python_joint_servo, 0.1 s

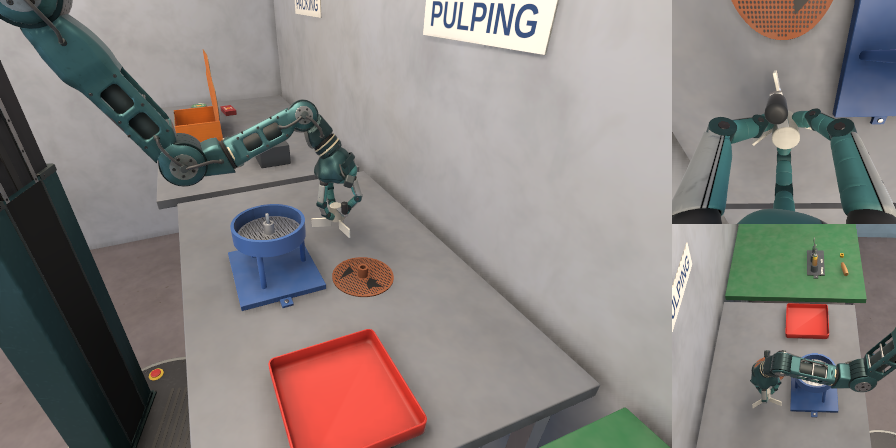R joints -18 22 88 -21 -75 -148, 548 110 80, 1 0 -100, -97 25 0, 21, tips 0 -18 150, 17 10 152, -16 9 150. Torso joints 744. Camera 501 -715 548, 5 85 -52, 100 -7 -2
arm.servo_j([-0.310, 0.383, 1.534, -0.364, -1.312, -2.591])
arm.gripper.move(0.021)
arm.move_thumb(0.000, -0.018, 0.150)
arm.move_index(0.017, 0.010, 0.152)
arm.move_middle(-0.016, 0.009, 0.150)
torso.move(0.744)

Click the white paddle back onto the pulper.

arm.servo_j([-0.308, 0.422, 1.673, -0.352, -1.480, -2.656])
arm.gripper.move(0.027)
arm.move_thumb(0.000, 0.013, 0.129)
arm.move_index(-0.024, -0.014, 0.113)
arm.move_middle(0.022, -0.013, 0.116)
